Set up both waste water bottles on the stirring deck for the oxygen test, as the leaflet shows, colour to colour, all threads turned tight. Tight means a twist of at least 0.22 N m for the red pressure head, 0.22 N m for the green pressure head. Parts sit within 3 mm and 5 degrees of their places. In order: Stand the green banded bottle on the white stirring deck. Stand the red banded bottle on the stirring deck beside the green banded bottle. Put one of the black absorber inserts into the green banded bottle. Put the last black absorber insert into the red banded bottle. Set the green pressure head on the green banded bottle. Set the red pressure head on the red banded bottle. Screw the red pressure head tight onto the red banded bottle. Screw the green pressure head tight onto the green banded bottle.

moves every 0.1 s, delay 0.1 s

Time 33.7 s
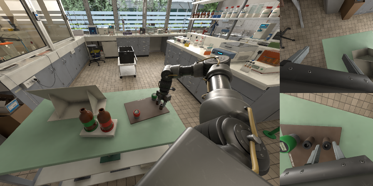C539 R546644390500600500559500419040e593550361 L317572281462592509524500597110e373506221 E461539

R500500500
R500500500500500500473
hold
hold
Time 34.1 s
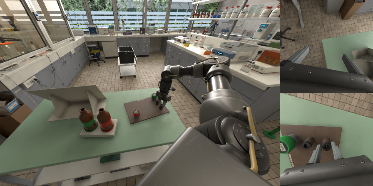C539 R546645390500600500559500419026e593551361 L317572281462592509524500597110e373506221 E461538

hold
hold
hold
R500492500
R500482500
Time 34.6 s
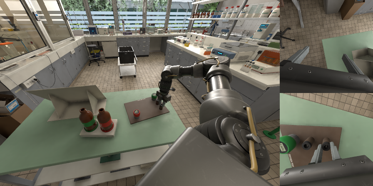C539 R546645390500600500559500419026e593551361 L317572281462592509524500597110e373506221 E461538

R500473500
R498467499
R492466497
R484468494500500500500
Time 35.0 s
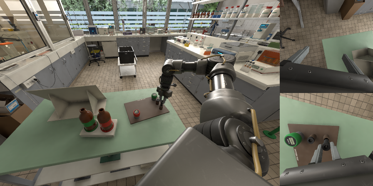C539 R545631390500600500559500419026e595547360 L316572281462592509524500597110e373506221 E461538

R471470490e482480506
R461471486e473472508
R455472484e468469508
R454475483e466468506
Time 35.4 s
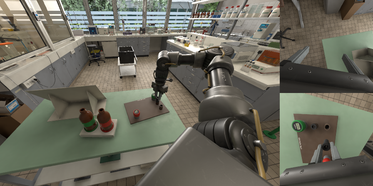C539 R530619384500600500559500419026e585536362 L317572281462592509524500597110e373506221 E461538

R454477483e463470505
R454478483e461474504
R452479483e460478503
R452480483e459481501
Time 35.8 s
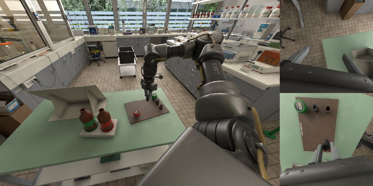C539 R510609377500600500559500419026e568525364 L316572281462592509524500597110e373507221 E461538

R452481483e458481499
R451481482e456476494
R451482482e455476491
R451482482e455482490
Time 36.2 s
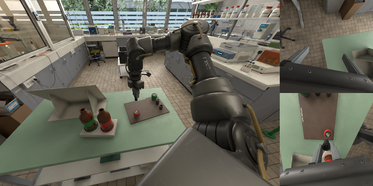C539 R492602371500600500559500419026e554518363 L317572281462592509524500597110e373506221 E461538

R451483483e456487490
R451484483
R452486483
R451486482
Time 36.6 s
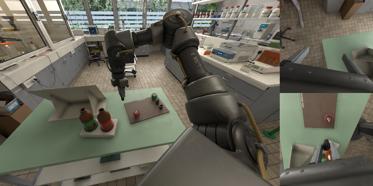C539 R469594362500600500559500419026e529510357 L317572281462592509524500597110e373506221 E461538

R450486482
R450487482
R450489482e455492472
R451490482e455491467
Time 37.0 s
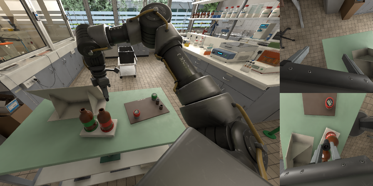C539 R450590356500600500559500419026e514509351 L317572281462592509524500597110e373506221 E461538

R450491482e454497465
R451493482
R454499484
R460503486
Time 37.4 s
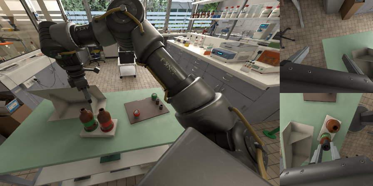C539 R429586348500600500559500419026e493508336 L317572281462592509524500597110e373506222 E461538

R472509491
R485511495
R495509499
R500504500
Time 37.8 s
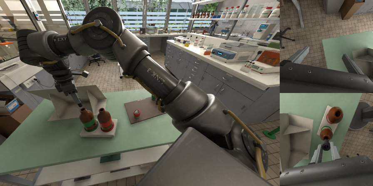C539 R419590344500600500559500419026e481514327 L317572281462592509524500597110e374506222 E461538

hold
hold
hold
R499506500
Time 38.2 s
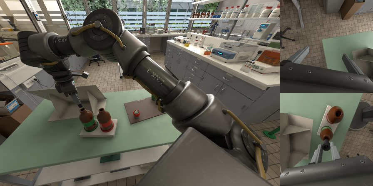C539 R419591344500600500559500419026e481514327 L317572281462592509524500597110e373506221 E461538

R499512500
R500516500
R500516500
R500517500
